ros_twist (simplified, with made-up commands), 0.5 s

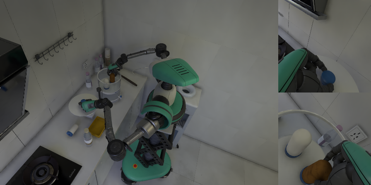R 518 -288 238, -1 0 -100, 96 26 -1, 27, tips 15 17 124, 14 73 125, 6 45 62, -10 43 56, -22 42 51. L 543 167 346, 63 -52 -58, -63 -77 -1, 17, tips 15 -25 124, 15 -69 126, 6 -45 63, -10 -43 56, -22 -42 51. Base. Camera 19 872 1366, 13 -68 -73, -95 -29 11

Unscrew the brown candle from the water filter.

right_twist: {linear: {x: 0.001, y: 0.003, z: 0.001}, angular: {x: 0.00, y: -0.01, z: 1.60}}
right_gripper: {position: 0.012}
right_thumb: {thumb_x: -0.001, thumb_y: -0.003, thumb_z: 0.001}
right_index: {index_x: 0.000, index_y: 0.000, index_z: 0.000}
right_middle: {middle_x: 0.000, middle_y: 0.000, middle_z: 0.000}
right_ring: {ring_x: 0.000, ring_y: 0.000, ring_z: 0.000}
right_little: {little_x: 0.000, little_y: 0.000, little_z: 0.000}
left_twist: {linear: {x: 0.000, y: 0.000, z: 0.000}, angular: {x: 0.00, y: 0.00, z: 0.00}}
left_gripper: {position: 0.002}
left_thumb: {thumb_x: 0.000, thumb_y: 0.000, thumb_z: 0.000}
left_index: {index_x: 0.000, index_y: 0.000, index_z: 0.000}
left_middle: {middle_x: 0.000, middle_y: 0.000, middle_z: 0.000}
left_ring: {ring_x: 0.000, ring_y: 0.000, ring_z: 0.000}
left_little: {little_x: 0.000, little_y: 0.000, little_z: 0.000}
cmd_vel: {linear: {x: 0.000, y: 0.000}, angular: {z: 0.000}}
